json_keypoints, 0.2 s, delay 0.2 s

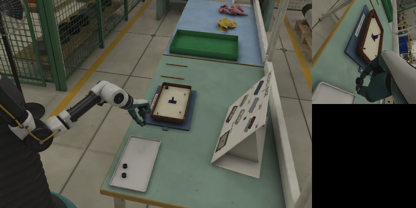R 546 -314 884, 19 -40 -89, 90 43 0, 6, tips 15 31 124, 16 60 125, 7 44 68, -10 41 61, -21 40 55. Base. Camera -72 -1078 1687, 54 60 -58, 75 -66 3
{"arm": {"points": [522.9, -265.8, 991.4, 534.4, -319.7, 884.0, 557.8, -308.4, 884.0], "thumb": [15.3, 30.9, 124.2], "index": [15.6, 60.0, 125.2], "middle": [6.6, 43.8, 68.5], "ring": [-10.2, 41.0, 61.0], "little": [-21.2, 40.0, 55.2]}, "base": [0.0, 0.0, 0.000]}

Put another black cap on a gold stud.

{"arm": {"points": [629.5, -221.6, 990.7, 636.8, -276.2, 883.6, 655.8, -270.0, 883.6], "thumb": [16.0, 38.1, 122.2], "index": [16.6, 53.9, 124.2], "middle": [6.6, 43.8, 66.5], "ring": [-10.2, 42.0, 59.0], "little": [-21.3, 41.1, 53.0]}}
